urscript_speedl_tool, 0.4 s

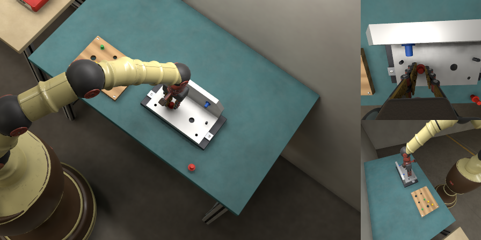R 137 1718 684, -1 100 0, 81 1 -59, 23. Base. Camera 1783, 9 94 33, 100 -10 0

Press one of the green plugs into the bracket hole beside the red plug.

speedl(in_tool([0.001, -0.001, -0.037, 0.00, 0.00, 0.00]), a=5)
rq_move(188)
set_base([0.000, 0.000, 0.000])
